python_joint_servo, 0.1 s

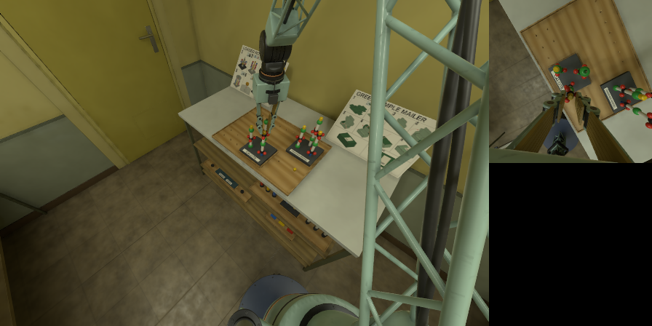R joints -34 35 105 0 39 0, 649 415 227, 0 0 -100, 56 -83 0, 26. Torso joints 163. Base. Camera 47 241 784, 54 25 -80, 42 -91 0
arm.servo_j([-0.591, 0.609, 1.839, -0.004, 0.689, -0.005])
arm.gripper.move(0.026)
torso.move(0.163)
base.move(0.000, 0.000, 0.000)

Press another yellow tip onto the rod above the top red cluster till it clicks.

arm.servo_j([-0.591, 0.601, 1.832, -0.004, 0.705, -0.005])
arm.gripper.move(0.000)
